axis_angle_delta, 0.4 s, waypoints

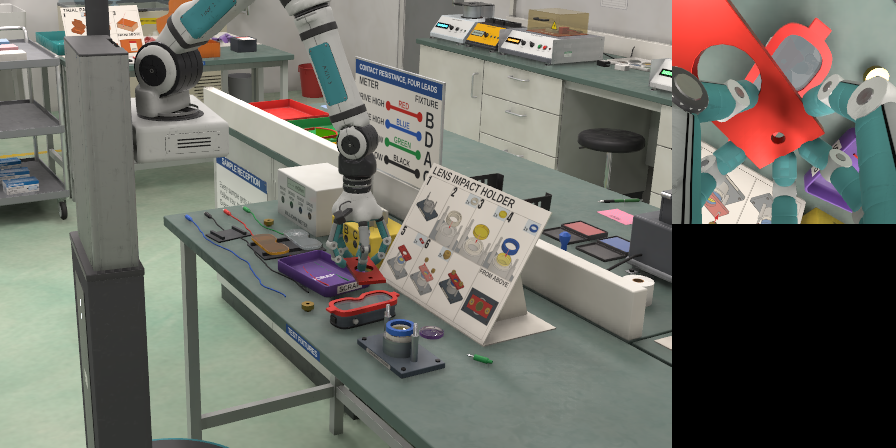R 373 -333 138, 0 -2 -100, 13 99 -2, 36, tips 0 -40 146, 32 -11 146, 11 15 145, -11 15 145, -34 -11 146. Base. Camera -374 -2093 861, 35 88 -32, 93 -36 2

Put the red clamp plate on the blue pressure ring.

position: 1.0 -13.6 -1.1; rotation: -0.05 0.03 1.00 13.9; gripper: 2.1; thumb: 0.0 1.4 -0.5; index: -1.8 0.4 -0.7; middle: 0.0 -1.2 -0.5; ring: 0.0 -1.1 -0.4; little: 1.9 0.5 -0.8
base: 0.0 0.0 0.0
